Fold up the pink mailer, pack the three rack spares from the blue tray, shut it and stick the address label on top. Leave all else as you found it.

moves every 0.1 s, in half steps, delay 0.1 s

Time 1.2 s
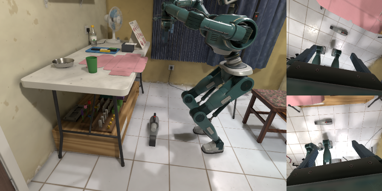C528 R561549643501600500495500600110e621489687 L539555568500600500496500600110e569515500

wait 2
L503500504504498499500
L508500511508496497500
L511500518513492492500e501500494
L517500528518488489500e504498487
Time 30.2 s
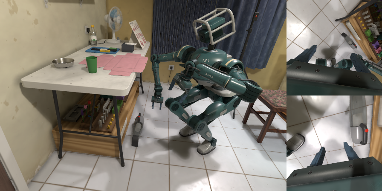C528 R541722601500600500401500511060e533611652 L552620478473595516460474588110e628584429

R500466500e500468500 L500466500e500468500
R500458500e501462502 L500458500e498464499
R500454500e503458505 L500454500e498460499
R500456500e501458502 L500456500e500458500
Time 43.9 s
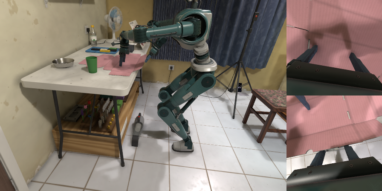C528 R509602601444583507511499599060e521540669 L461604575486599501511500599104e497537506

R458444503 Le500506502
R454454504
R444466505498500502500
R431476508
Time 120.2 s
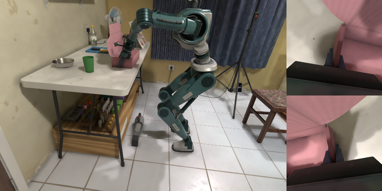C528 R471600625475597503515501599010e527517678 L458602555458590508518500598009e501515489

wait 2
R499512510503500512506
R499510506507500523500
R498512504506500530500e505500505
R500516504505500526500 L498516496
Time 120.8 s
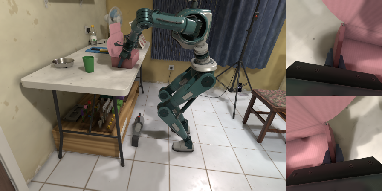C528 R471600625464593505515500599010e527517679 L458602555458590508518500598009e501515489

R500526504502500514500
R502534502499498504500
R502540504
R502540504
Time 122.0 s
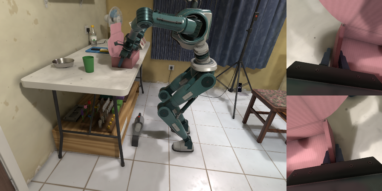C528 R471602625456590507515499599009e527518679 L459598555461592507517500599024e502513488

L500424498498500484500
L498424496496508482500
L495436493496518484496
L490456485495536489500e512484484
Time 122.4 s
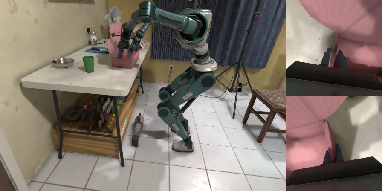C528 R471602625456590507515500599009e527518679 L458583554472596506523500597023e504506486

L487474479493554493500e512494480
L483484476493562495500e511504476
L483488474496564497500e509510477
L483488474496566497500
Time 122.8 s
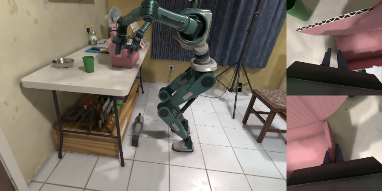C528 R471602625456590507515500599009e527518679 L456578549479597511556502583020e506506482

L481486474496566497500
L483488474494568497500
L483488474494568497500
L482486472494568497500
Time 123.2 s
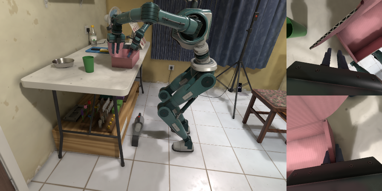C528 R471602625456590507515500599009e527518679 L453575544489598516589503546020e507509479

L482488472494566497500e493504509
L479490474496562497500e490502515
L467488480496556497500e485504526
L444494489496540498500e474510548
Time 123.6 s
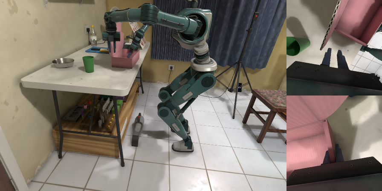C528 R471602625456590507515500599009e527518679 L448572538499599515600501501020e506510480

L425498499498524498500e468512568
L428500503
L440502505
L464502504
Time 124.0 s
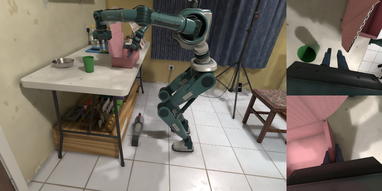C528 R471602625456590507515499599009e527518679 L433571538503599514599499486020e499514496

L486504502498500502500
hold
L498502500
L498500504
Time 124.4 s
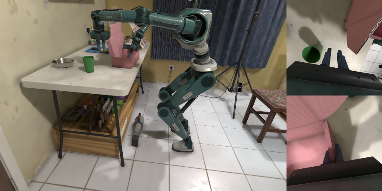C528 R471602625456590507515500599009e527518679 L432571538502599514599500486020e498514498

L502502520502500500500
L507502539506500499500
L518502548508500499500
L528502545512500497524
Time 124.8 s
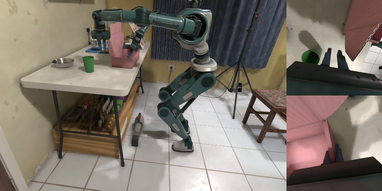C528 R471602625456590507515500599009e527518679 L433571543502599516599500486020e498514498

L538502534520500496500
L543504525530500496530e519508439
L542502527542500495500e524520433
L537502538553500491500e521538441
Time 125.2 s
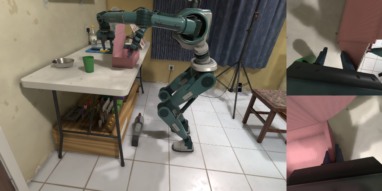C528 R471602625457590506514500599009e528518680 L442571550504593537599501486053e501516487

L525502553559502491500
L513500561561502491500
L501500560555500491500
L493502557547498492500
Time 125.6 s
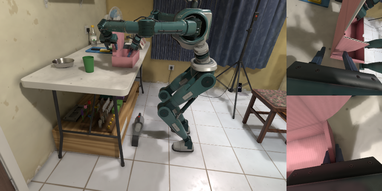C528 R471602625457590506515500599009e528518680 L447571560510572568599500485056e503525482

L489502546536498496500
L490502531522500497460
L492502515510500499460
L497502506504500500460
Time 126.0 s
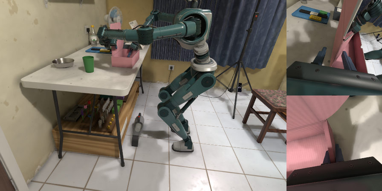C528 R471602625457590507516500599009e527518679 L445571569513555583599500485041e502535485

L498502500502498500467
L496502500500498500500
L496502500
hold
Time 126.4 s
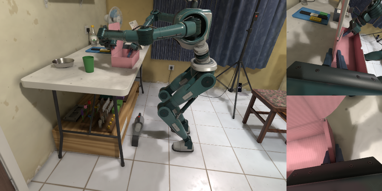C528 R471602625457590507516500599009e527518679 L445571569512554583599500485011e503536485

hold
hold
L494502501500498500497
hold
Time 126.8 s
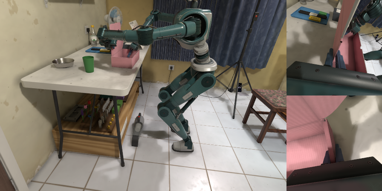C528 R471602625457590507516500599009e527518679 L445571569513554583599499484010e502536485

hold
L494500501500496502500
hold
hold
L494502499500496502532
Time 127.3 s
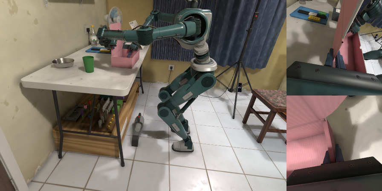C528 R471602625457590507516500599009e527518679 L445571569514555583599499484009e502536486

hold
hold
L498502502
L498502502500498500500
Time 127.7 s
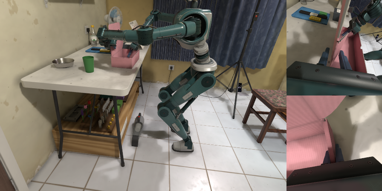C528 R471602625457590507516499599009e527518679 L445571569513555583599500485040e502536485

hold
L498502498
L500502486494500501500
L500502466486500502500e508474481
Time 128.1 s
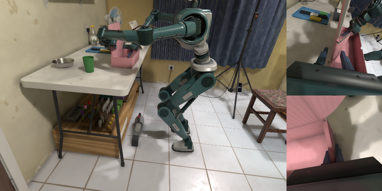C528 R471602625457590507516500599009e527518679 L445571568512556582599500485041e503535484

L500502437470498504500
L502502419456496503500
L509502424454486500500
L517506443459474497496
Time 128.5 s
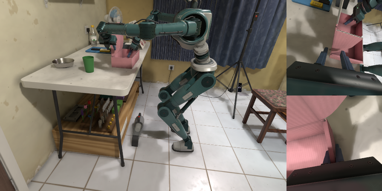C528 R471602625457590507516500599009e527518679 L446571553507576565600499491041e506525478

L528508468469458492500
L539510489476446489500e528458464
L544510501480440488500e525456473
L545510503482438488500e520462481
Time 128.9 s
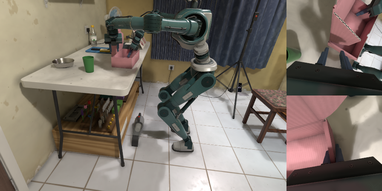C528 R471602625457590507516500599009e527518679 L453573549494586550597495522037e510519471

L547512502482436486500e513462492
L547512502482434486500e506460503
L545510503484434488500e499462512
L541512503485436490500e492466521
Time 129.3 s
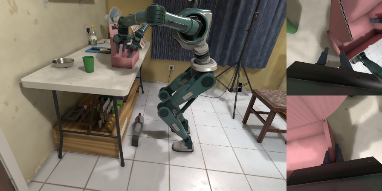C528 R471602625457590507516500599009e527518679 L464575549480593529572493569037e513509470

L529518509489436493500e486472530
L516528514492436497500
L504536518494438501500
L500544518494444503500
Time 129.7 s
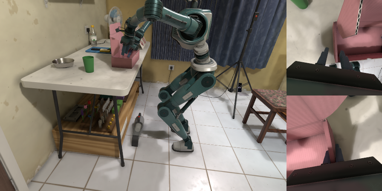C528 R471602625457590507516500599009e527518679 L468579551473595514538498592037e510505475

L499556512496462502500
L499566506498478500500e478520531
L498562502
L498546502502498500464
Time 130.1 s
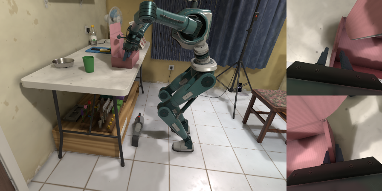C528 R471602625457590507516500599009e527518679 L468592553470595504514501599037e504508485

L500526500
hold
hold
hold
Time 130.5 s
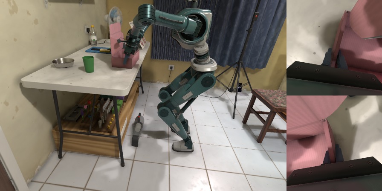C528 R471602625457590507516500599009e527518679 L469595553470595505514500599013e503510485

hold
hold
L498506500
L498512500
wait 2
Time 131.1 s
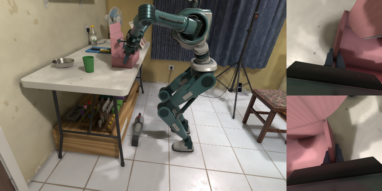C528 R471602625457590507515500599009e527518679 L469595553470595505515500599009e503510485

R500508500500500502515
R498498500500500500500
R500482500500500496500
R500462500497500492500e506474503
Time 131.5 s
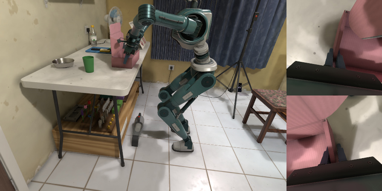C528 R471601625459591507515499599024e527517679 L469595553470595505515500599009e503510485

R500436500496498486500e510456503
R500420502498496484500
R500424504498488482500
R499436510498478484496
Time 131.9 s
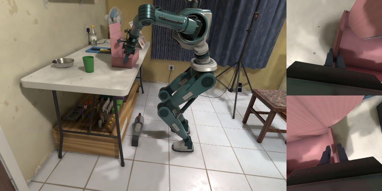C528 R471586626469595504511500599024e530509681 L469595553470595505515500599009e503510485

R494456517503462488500
R491472523505448491500
R489482528503438494500
R490486531503432496500e519504520
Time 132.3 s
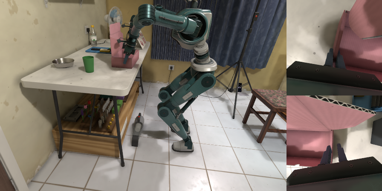C528 R470578630476597496476498597020e534508685 L469595553470595505515500599009e503510485

R490488531505432495500
R489486529505432495500
R490486531505434495500
R490486531503434496500
